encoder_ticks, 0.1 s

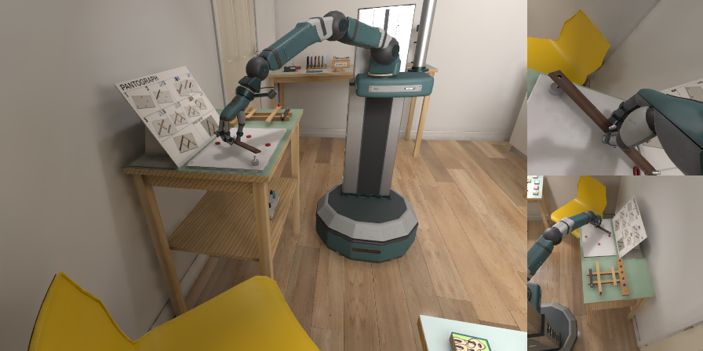R joints 41 65 48 27 -5, 659 -506 861, 0 -7 -100, 80 -60 4, 15, tips 15 31 125, 21 62 126, 4 61 125. Torso joints 581. Base. Camera 1491 -171 1174, -85 -25 -46, -25 97 -7
2515,2789,2598,2358,1992,15,15,31,125,21,62,126,4,61,125,581,0,0,2048

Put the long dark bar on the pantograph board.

2514,2797,2595,2348,1993,1,14,41,123,21,57,125,4,55,123,581,0,0,2048
